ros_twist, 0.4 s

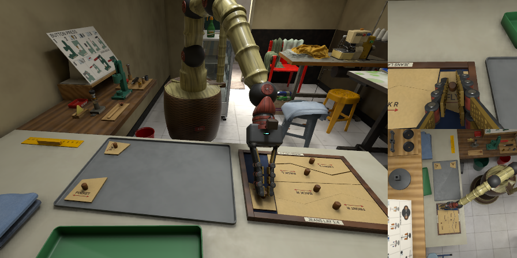R 796 28 49, 67 -22 -71, -30 -95 1, 13. Camera 1080 -238 470, -81 19 -55, 23 97 -1

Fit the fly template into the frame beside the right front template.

twist: {linear: {x: 0.020, y: -0.013, z: -0.002}, angular: {x: 0.00, y: 0.00, z: 0.00}}
gripper: {position: 0.000}
